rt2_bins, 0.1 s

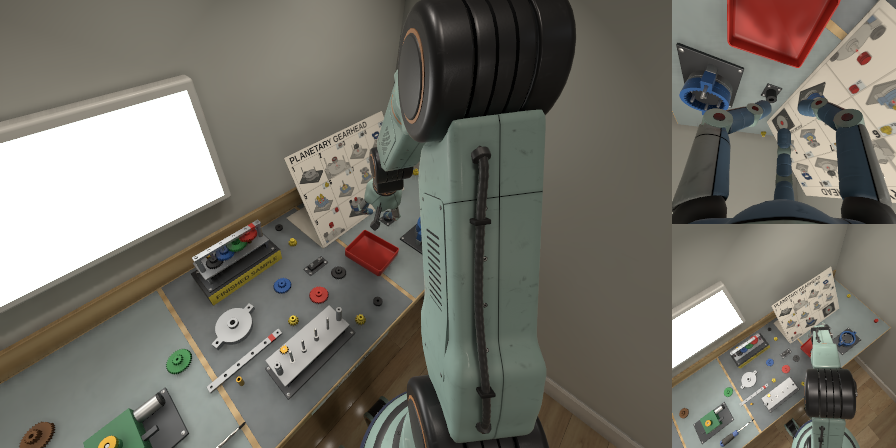R 382 -348 157, 28 -34 -90, 96 5 28, 36, tips 0 -25 147, 23 13 147, -23 13 147. Base. Head -43 46. Camera 31 155 715, 50 -48 -72, -69 -73 0

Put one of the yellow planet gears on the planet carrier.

0 140 146 128 146 143 128 216 128 126 126 129 128 126 127 128 126 128 128 128 128 128
